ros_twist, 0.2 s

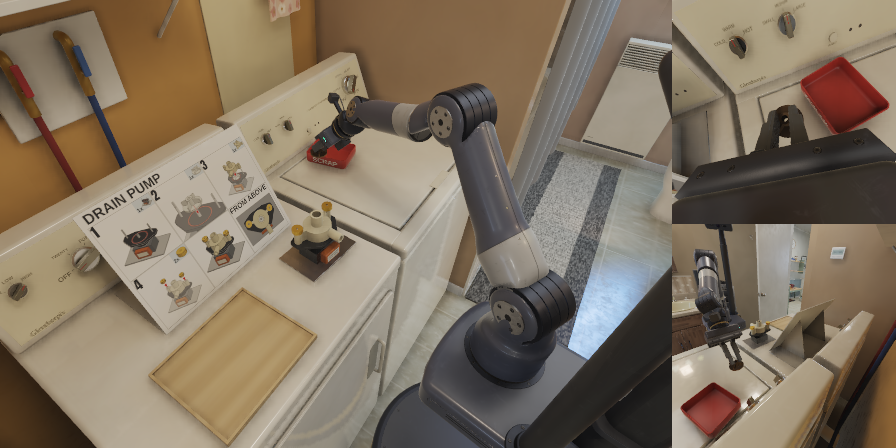R 757 -169 117, 70 2 -71, 4 -100 0, 16. Camera 42 553 757, 49 -54 -69, -75 -67 0

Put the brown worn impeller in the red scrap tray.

twist: {linear: {x: 0.117, y: -0.248, z: -0.039}, angular: {x: -0.01, y: 0.01, z: -0.30}}
gripper: {position: 0.000}
